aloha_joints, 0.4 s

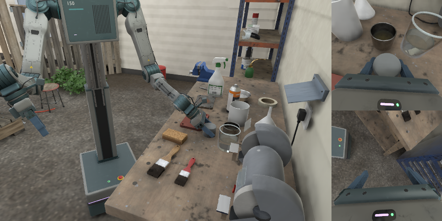R joints 36 14 80 35 -103 82, 699 -283 205, 22 36 -91, 94 17 29, 110. L joints 26 7 60 -36 -57 64, 722 442 24, 47 60 -65, 79 -61 0, 65. Torso joints 945. Camera 1488 -153 633, -81 36 -47, 40 91 0
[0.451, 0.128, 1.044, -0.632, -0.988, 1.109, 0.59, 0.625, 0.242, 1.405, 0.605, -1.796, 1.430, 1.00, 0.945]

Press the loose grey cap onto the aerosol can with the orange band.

[0.419, 0.150, 1.189, -0.569, -1.079, 1.029, 0.50, 0.624, 0.242, 1.408, 0.606, -1.797, 1.431, 1.00, 0.945]
